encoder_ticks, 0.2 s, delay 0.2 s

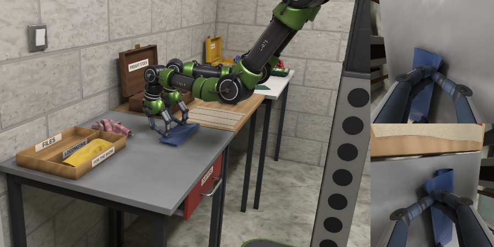R joints -16 24 70 -4 -83 -162, 549 -72 831, -47 2 -88, -88 3 47, 0, tips 0 -5 143, 12 6 144, -12 6 145. L joints -14 24 70 -3 -83 -163, 553 90 834, -48 -2 -88, 88 4 -48, 0, tips 0 6 146, 12 -4 147, -12 -4 147. Torso joints 663. Base. Camera -34 1423 1381, 33 -88 -33, -93 -37 5
1864,2321,2843,2004,1109,210,0,0,-5,143,12,6,144,-12,6,145,1887,2320,2847,2008,1104,190,0,0,6,146,12,-4,147,-12,-4,147,663,0,0,2048

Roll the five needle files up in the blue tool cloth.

1867,2342,2804,2010,1110,207,0,0,4,139,12,-1,141,-12,-1,142,1891,2346,2801,2018,1105,186,0,0,-10,138,12,7,141,-12,10,141,663,0,0,2048
